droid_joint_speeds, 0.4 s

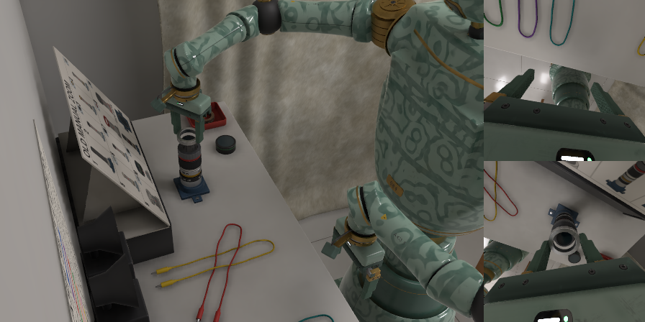R joints 81 49 -77 81 116 -110 -150, 536 -338 992, 0 0 -100, 59 -81 0, 56. L joints 75 40 -94 124 100 -103 118, 343 136 918, 0 0 -100, 0 -100 0, 110. Torso joints 372. Base. Camera 849 671 1874, -31 -67 -68, -92 40 2

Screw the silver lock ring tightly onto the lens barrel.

[-0.02, 0.00, 0.00, 0.00, -0.02, 0.02, -0.02, 0.58, 0.00, 0.00, 0.00, 0.00, 0.00, 0.00, 0.00, 0.00, 0.000, 0.000, 0.000, 0.000]
